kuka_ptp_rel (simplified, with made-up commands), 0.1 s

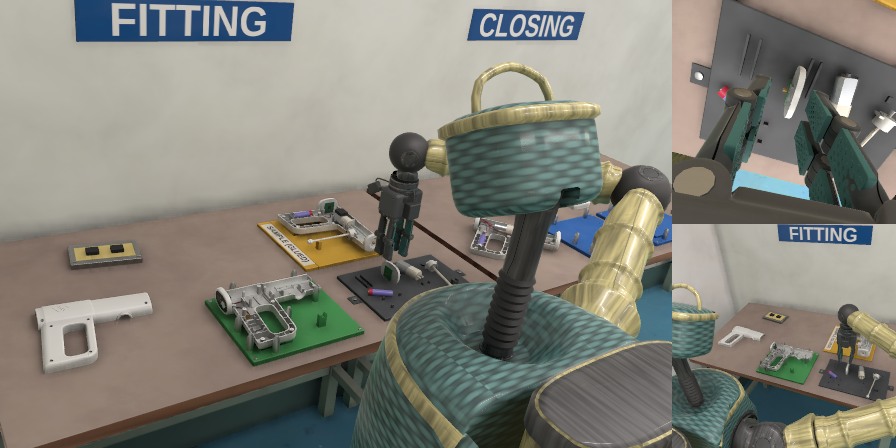R joints 126 63 65 118 -73 -89 -132, 624 -316 94, 1 0 -100, 6 -100 0, 34. Torso joints 500. Camera -377 594 791, 72 -54 -44, -54 -83 12

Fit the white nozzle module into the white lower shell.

PTP_REL {A1 0.05, A2 0.30, A3 -0.13, A4 0.07, A5 -0.14, A6 0.00, A7 -0.21}
